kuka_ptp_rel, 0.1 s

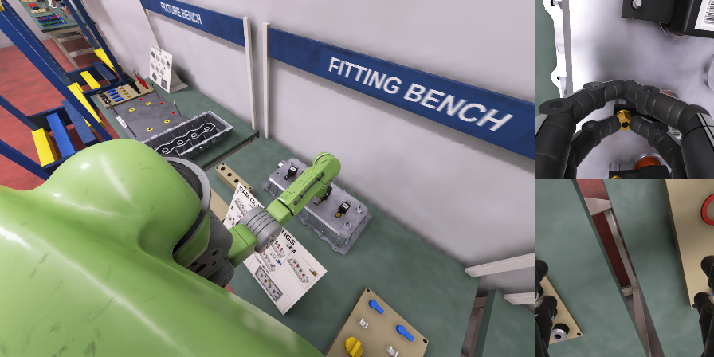R joints 78 -55 96 67 126 140 -16, 147 -495 167, 0 0 -100, 42 91 0, 126, tips 18 -74 147, 18 74 147, -18 74 147, -18 -74 147. L joints -8 -6 63 44 38 -114 -137, 561 129 99, 14 -2 -99, 99 -5 14, 0, tips 19 4 145, 18 -6 145, -18 -10 145, -18 12 146. Torso joints 841. Base. Head 38 53. Camera 90 44 806, 47 37 -80, 61 -79 0

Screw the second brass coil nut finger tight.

L: PTP_REL {A1 -0.04, A2 0.16, A3 -0.01, A4 -0.12, A5 0.07, A6 -0.29, A7 -0.59}
L: SET_thumb({thumb_x 0.0, thumb_y 14.0, thumb_z 7.0})
L: SET_index({index_x 0.0, index_y -18.0, index_z 10.0})
L: SET_middle({middle_x 0.0, middle_y -16.9, middle_z 9.9})
L: SET_ring({ring_x 0.0, ring_y 16.1, ring_z 9.0})
